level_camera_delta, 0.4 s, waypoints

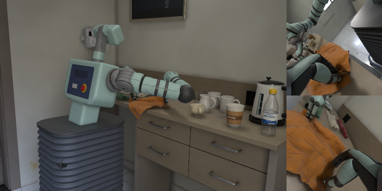R 155 393 1716, 0 100 0, -3 0 100, 40, tips 12 13 105, 17 65 105, 4 65 105. L -59 399 1824, 0 100 0, -61 0 79, 0, tips 12 -31 106, 17 -41 105, 3 -41 106. Base. Camera 1259, 0 20 98, 100 -2 0

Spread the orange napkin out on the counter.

R500511500500500500500t500500500i500500500m500500500 L500500500500500500501t502480493i500512495m501506497 B500500500
